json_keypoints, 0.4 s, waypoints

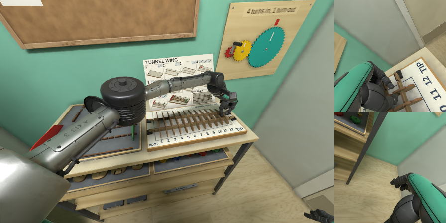R 301 -433 711, 0 0 -100, 100 0 0, 96, tips 15 -12 123, 21 106 124, 4 106 125, -13 107 122, -28 104 102. L 640 -125 909, 2 -1 -100, -52 86 -1, 4, tips 15 -33 125, 15 -61 125, 7 -43 74, -10 -41 65, -22 -38 59. Base. Head 15 30. Camera 155 24 1279, 74 23 -63, 26 -96 -4
{"right": {"points": [301.0, -432.3, 830.9, 243.2, -432.5, 710.8, 359.2, -432.6, 711.0], "thumb": [15.0, -12.1, 123.0], "index": [21.1, 105.7, 124.2], "middle": [4.0, 106.3, 125.3], "ring": [-12.5, 106.7, 121.6], "little": [-28.1, 104.4, 102.2]}, "left": {"points": [637.7, -124.8, 1029.1, 633.3, -115.0, 908.9, 645.8, -135.9, 909.2], "thumb": [14.9, -32.8, 124.6], "index": [15.4, -61.1, 125.3], "middle": [6.6, -43.1, 73.6], "ring": [-9.8, -40.6, 64.8], "little": [-21.5, -38.2, 58.9]}, "base": [0.0, 0.0, 0.000], "head": [0.270, 0.531]}

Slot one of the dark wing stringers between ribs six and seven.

{"right": {"points": [300.8, -432.1, 831.1, 243.1, -432.4, 711.0, 359.1, -432.4, 711.2], "thumb": [14.9, -12.0, 123.1], "index": [21.1, 105.6, 124.3], "ring": [-12.6, 106.7, 121.6]}, "left": {"points": [637.3, -125.3, 1081.5, 632.8, -115.5, 961.3, 645.3, -136.3, 961.6], "thumb": [14.9, -32.5, 124.8], "index": [15.3, -61.3, 125.5], "middle": [6.6, -43.2, 73.8], "ring": [-9.8, -40.7, 65.5], "little": [-21.5, -39.2, 59.7]}, "base": [0.0, 0.1, 0.000]}
